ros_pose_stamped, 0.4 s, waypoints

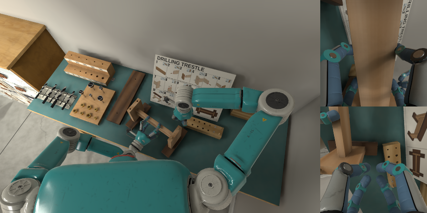R 361 -233 194, 0 0 -100, 13 -99 0, 19, tips 0 -17 122, 16 0 123, 0 16 122, -16 0 123. L 380 -87 101, 78 -62 -2, 44 54 72, 78, tips 0 48 123, 44 0 123, 0 -43 122, -49 0 122. Base. Camera 28 -166 1025, 44 4 -90, -4 -100 -7
right_pose: {position: {x: 0.3606, y: -0.2327, z: 0.1938}, orientation: {x: 0.998, y: 0.066, z: -0.001, w: 0.001}}
right_gripper: {position: 0.0188}
right_thumb: {thumb_x: 0.0000, thumb_y: -0.0165, thumb_z: 0.1225}
right_index: {index_x: 0.0156, index_y: 0.0000, index_z: 0.1225}
right_middle: {middle_x: 0.0000, middle_y: 0.0157, middle_z: 0.1224}
right_ring: {ring_x: -0.0155, ring_y: 0.0000, ring_z: 0.1226}
left_pose: {position: {x: 0.3795, y: -0.0874, z: 0.1007}, orientation: {x: 0.479, y: 0.529, z: 0.045, w: 0.699}}
left_gripper: {position: 0.0780}
left_thumb: {thumb_x: 0.0000, thumb_y: 0.0480, thumb_z: 0.1225}
left_index: {index_x: 0.0443, index_y: 0.0000, index_z: 0.1226}
left_middle: {middle_x: 0.0000, middle_y: -0.0434, middle_z: 0.1224}
left_ring: {ring_x: -0.0492, ring_y: 0.0000, ring_z: 0.1220}
base: {forward: 0.0000, left: 0.0000, turn_left: 0.000}

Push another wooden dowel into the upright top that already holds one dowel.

right_pose: {position: {x: 0.3430, y: -0.3161, z: 0.1584}, orientation: {x: 0.994, y: 0.110, z: -0.003, w: 0.001}}
right_gripper: {position: 0.0197}
right_thumb: {thumb_x: 0.0000, thumb_y: -0.0167, thumb_z: 0.1226}
right_index: {index_x: 0.0163, index_y: 0.0000, index_z: 0.1229}
right_middle: {middle_x: 0.0000, middle_y: 0.0166, middle_z: 0.1228}
right_ring: {ring_x: -0.0174, ring_y: 0.0000, ring_z: 0.1232}
left_pose: {position: {x: 0.3540, y: -0.1163, z: 0.1027}, orientation: {x: 0.476, y: 0.533, z: 0.046, w: 0.698}}
left_gripper: {position: 0.0626}
left_thumb: {thumb_x: 0.0000, thumb_y: 0.0040, thumb_z: 0.1074}
left_index: {index_x: -0.0158, index_y: -0.0050, index_z: 0.0866}
left_middle: {middle_x: 0.0080, middle_y: 0.0146, middle_z: 0.0834}
left_ring: {ring_x: 0.0047, ring_y: -0.0030, ring_z: 0.0960}
base: {forward: 0.0000, left: 0.0000, turn_left: -0.001}
